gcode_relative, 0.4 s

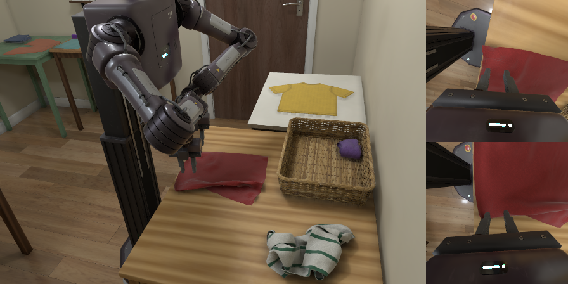R 191 -97 80, -1 5 -100, 98 21 0, 30. L 162 74 77, 0 -5 -100, 98 21 -1, 30. Base. Camera 621 -984 820, -29 79 -54, 95 30 -8

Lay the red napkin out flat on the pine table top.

T1 G91 G1 X51.2 Y23.7 Z9.4 A-0.3 B-0.2 C16.9 S35.3
T2 G91 G1 X12.9 Y10.8 Z4.2 A0.3 B0.2 C16.8 S34.0
